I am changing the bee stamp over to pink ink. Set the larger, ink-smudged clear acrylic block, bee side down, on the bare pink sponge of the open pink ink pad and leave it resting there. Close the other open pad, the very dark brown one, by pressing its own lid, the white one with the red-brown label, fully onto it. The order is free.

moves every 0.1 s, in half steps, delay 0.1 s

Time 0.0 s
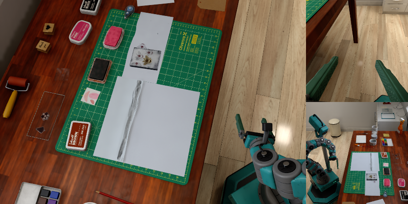C567 R574770347503558582598514486080e628714300

hold
R500496500
R500484500e500484500
R500470502e500468500
R502460502e500458500
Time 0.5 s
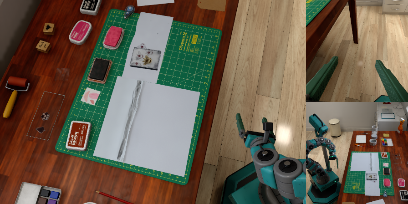C567 R574766347503558582598514487080e628710300

R502450500e502456500
R500450500e502456500
R500454502e500458500
R500458502e500460500
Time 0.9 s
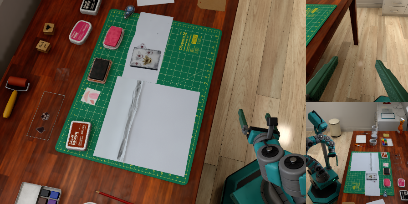C567 R574757347503558582598514487080e629703300

R502460502e500460500
R502460502e500460500
R500460500e500460500
R500460500e500460500
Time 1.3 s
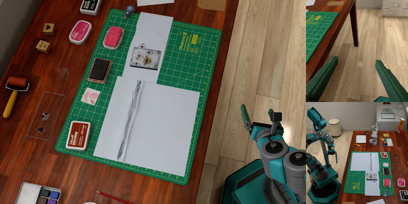C567 R574747347503558582598514486080e629692300

R502462502e500460500
R502470502e498462498
R500482500e498474498
R500494500
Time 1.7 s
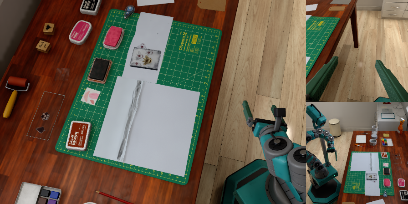C567 R574740347503558582598514486080e628685300

hold
hold
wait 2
R498498502500500502500
R490498499499500504500
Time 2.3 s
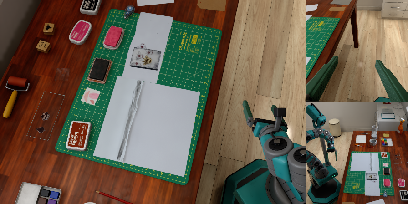C567 R574740347503558582598514486080e628684300

R480496497497500508500
R468494495496500512500
R456490494495498518500e486494502
R445486492493498521500
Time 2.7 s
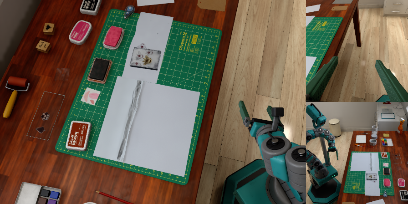C567 R568739346499559580597520486080e625683299

R434484492490498527500
R423480491489500531500e476490498
R412476491489500535500e469490502
R402468494488500539500e467488503
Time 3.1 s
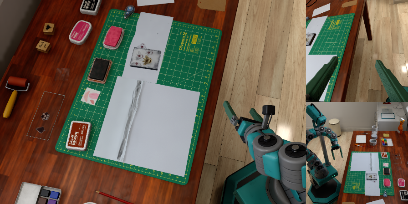C567 R552735344487564576591538483080e619680299

R395460499488500543500e465488503
R392456504488500543500e465490505
R389450510487502545500e460492508
R394448517490502541500e456492508
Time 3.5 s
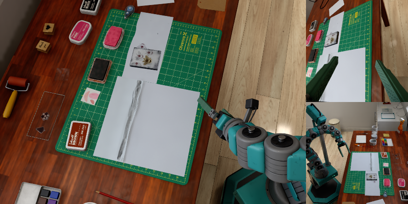C567 R529727343470565570576561477080e609678300

R401446524494502538500e457494506
R412450532498502530500e451496503
R420458535501502520500
R432466538506502511500
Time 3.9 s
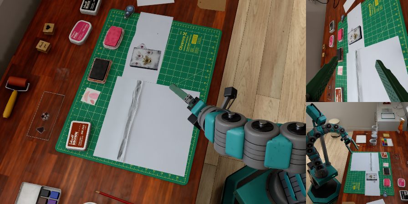C567 R508716349458560568559575471080e597676301

R440478538512500504500
R448482537513500496500
R452490535516500490500e431508486
R453496533516500486500e428512481
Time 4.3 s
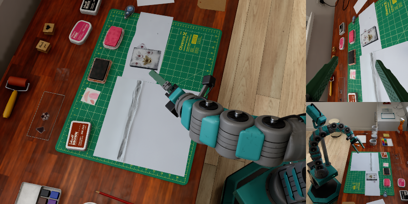C567 R496712356459556572559576474080e586677301

R455502532517498482500e427516485
R453508529517498480500
R453508527517498480500
R453512527515498478500
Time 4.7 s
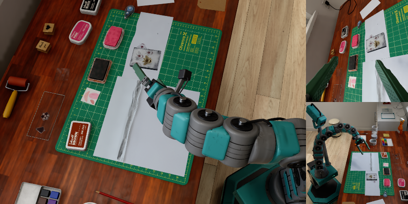C567 R484713364467552579571569484080e566682298

R453516527513496478500
R454520526513496480500
R456524526513496480500
R456526524513496478500
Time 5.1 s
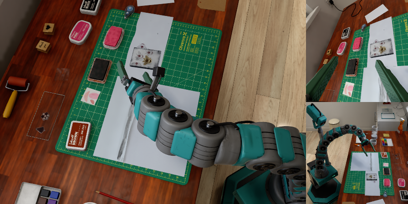C567 R474718369474550583582557491080e550688299

R458526522511496477500
R457532520509496479500
R459532520509494481500
R459534518509494481500
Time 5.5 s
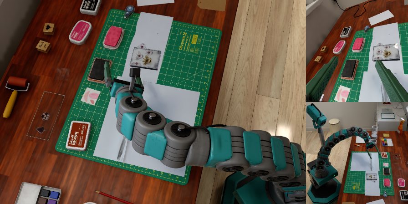C567 R464724375480548585590542497080e535697300

R463534519507494481500
R465536517507494481500
R469534516507494483500
R470538514504494484500
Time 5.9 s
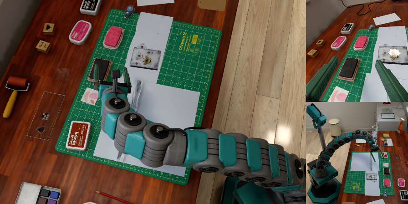C567 R455732379484547587596528503080e524706302

R472538514504496484500
R476532513504496486500
R480532511504496488500
R484530510502496488500
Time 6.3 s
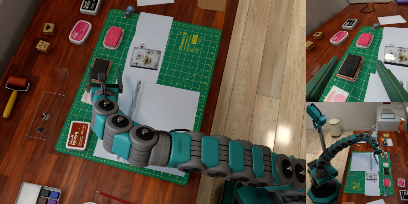C567 R449741382487547587598517506080e516714303

R485526508501496490500e478530513
R487524508501496492500e480528513
R490526511501496492500e480528513
R492520503501496492500
